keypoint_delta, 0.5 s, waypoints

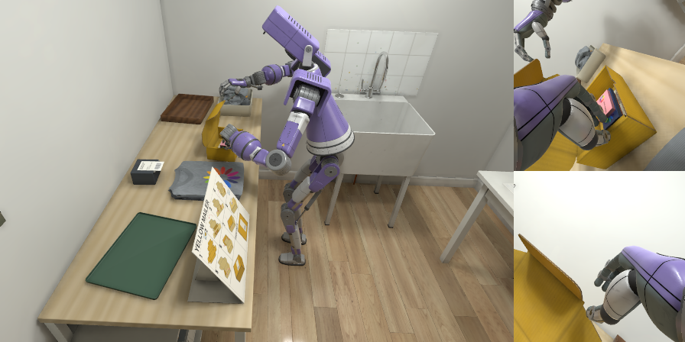R -159 722 1669, -62 75 -24, -70 -66 -26, 35, tips 15 22 125, 21 72 125, 4 72 125, -13 73 122. L -132 887 1410, -29 92 27, -16 23 -96, 14, tips 15 -30 124, 21 -58 126, 4 -60 126, -13 -63 122. Base. Camera 1796, 2 60 80, 100 -3 0

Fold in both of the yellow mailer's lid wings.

R446481547600531536584569500t500500500i500501500m500500500r500500500 L463432440457483515511485540t500509500i500487500m500488500r500490500 B500500500
